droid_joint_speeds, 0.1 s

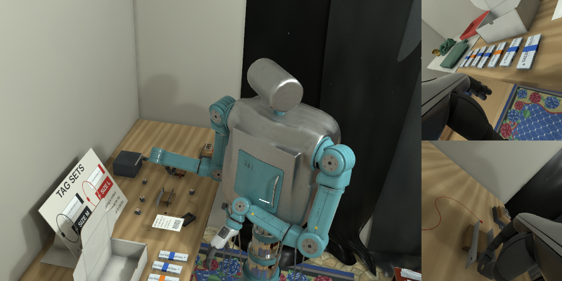R joints -5 1 57 105 -42 -114 97, 28 -547 54, -21 -5 -98, -95 -21 22, 8, tips 15 29 124, 15 61 125, 7 44 68. L joints 18 8 -78 106 -20 -93 76, 282 -32 39, 0 0 -100, -100 0 0, 96, tips 15 12 123, 21 -106 124, 4 -106 125. Torso joints 400. Base. Camera 1189 688 1254, -65 -56 -52, -67 74 4

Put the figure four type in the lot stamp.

[-0.08, 0.02, 0.45, 0.52, -0.05, 0.11, -0.85, 1.00, 0.000, 0.000, 0.000, 0.000, 0.000, 0.000, 0.001, 0.001, -0.018, 0.00, 0.00, 0.00, 0.01, 0.00, -0.01, 0.00, 0.00, 0.000, 0.000, 0.000, 0.000, 0.000, 0.000, 0.000, 0.000, 0.000, -0.002, 0.000, 0.000, 0.00]
